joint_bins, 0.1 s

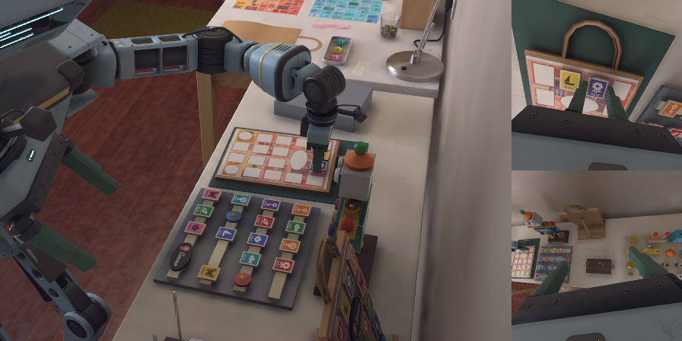R joints -15 142 75 75 118 -72 10, 610 -209 452, 54 36 -76, 50 -87 -5, 110. L joints 102 62 -70 74 81 -93 29, 547 513 36, -1 1 -100, 33 -95 -1, 33. Torso joints 387. Base. Camera 1055 -569 951, -42 66 -62, 85 53 -1

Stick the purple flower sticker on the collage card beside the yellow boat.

128 128 128 128 128 128 128 255 127 128 128 128 128 129 128 63 128 128 128 128
